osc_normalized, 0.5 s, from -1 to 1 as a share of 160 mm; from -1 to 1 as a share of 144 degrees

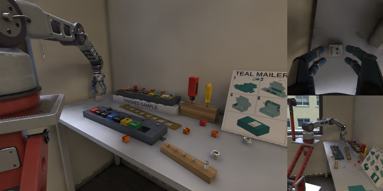R 939 -307 65, 0 1 -100, -67 -74 -1, 54, tips 19 -35 146, 18 35 146, -18 35 147, -18 -35 147. Camera -221 -188 324, 88 -39 -25, -41 -91 -1

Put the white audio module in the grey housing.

[-0.008, -0.007, -0.147, 0.000, 0.000, -0.004, 0.17, 0.000, 0.008, 0.000, 0.000, -0.008, 0.000, 0.000, -0.018, -0.001, 0.000, 0.012, -0.007]
